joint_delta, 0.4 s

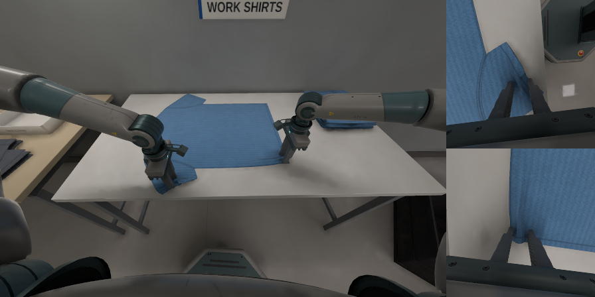R joints 98 46 -110 113 -91 75 -28, 552 -243 14, 0 0 -100, 100 8 0, 33. L joints 109 45 -126 139 -97 65 5, 409 219 14, 0 0 -100, -100 -7 0, 33. Torso joints 614. Base. Head 3 49. Camera 131 4 536, 66 3 -75, 5 -100 0

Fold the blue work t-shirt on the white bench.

R496493501483505500489492 L498500499490500499489493 B500500500 E499500
